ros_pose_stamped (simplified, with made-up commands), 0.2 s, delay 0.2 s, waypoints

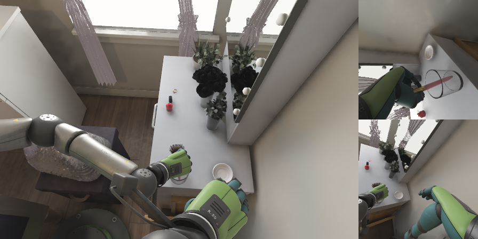R 600 -173 396, 0 0 -100, 98 21 0, 96, tips 15 -12 123, 21 106 124, 4 106 125, -13 107 122, -28 104 102. L 648 10 128, 24 56 -79, -92 40 1, 4, tips 16 -35 123, 17 -61 124, 6 -45 62, -10 -43 56, -22 -42 51. Camera 526 -188 824, 26 42 -87, 86 -51 2
right_pose: {position: {x: 0.6004, y: -0.1733, z: 0.3964}, orientation: {x: -0.630, y: -0.777, z: 0.000, w: 0.000}}
right_gripper: {position: 0.0960}
right_thumb: {thumb_x: 0.0149, thumb_y: -0.0120, thumb_z: 0.1231}
right_index: {index_x: 0.0211, index_y: 0.1056, index_z: 0.1242}
right_middle: {middle_x: 0.0039, middle_y: 0.1063, middle_z: 0.1253}
right_ring: {ring_x: -0.0126, ring_y: 0.1067, ring_z: 0.1216}
right_little: {little_x: -0.0282, little_y: 0.1043, little_z: 0.1022}
left_pose: {position: {x: 0.6476, y: 0.0101, z: 0.1285}, orientation: {x: -0.516, y: 0.794, z: 0.181, w: 0.266}}
left_gripper: {position: 0.0035}
left_thumb: {thumb_x: 0.0163, thumb_y: -0.0347, thumb_z: 0.1235}
left_index: {index_x: 0.0172, index_y: -0.0610, index_z: 0.1244}
left_middle: {middle_x: 0.0063, middle_y: -0.0454, middle_z: 0.0624}
left_ring: {ring_x: -0.0105, ring_y: -0.0432, ring_z: 0.0556}
left_little: {little_x: -0.0221, little_y: -0.0420, little_z: 0.0511}

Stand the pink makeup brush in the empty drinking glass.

right_pose: {position: {x: 0.6004, y: -0.1731, z: 0.3965}, orientation: {x: -0.630, y: -0.777, z: 0.000, w: 0.000}}
left_pose: {position: {x: 0.6476, y: 0.0101, z: 0.1225}, orientation: {x: -0.516, y: 0.794, z: 0.180, w: 0.266}}
left_gripper: {position: 0.0000}
left_thumb: {thumb_x: 0.0192, thumb_y: -0.0527, thumb_z: 0.1171}
left_index: {index_x: 0.0192, index_y: -0.0422, index_z: 0.1171}
left_middle: {middle_x: 0.0064, middle_y: -0.0446, middle_z: 0.0631}
left_ring: {ring_x: -0.0107, ring_y: -0.0435, ring_z: 0.0554}
left_little: {little_x: -0.0217, little_y: -0.0420, little_z: 0.0511}
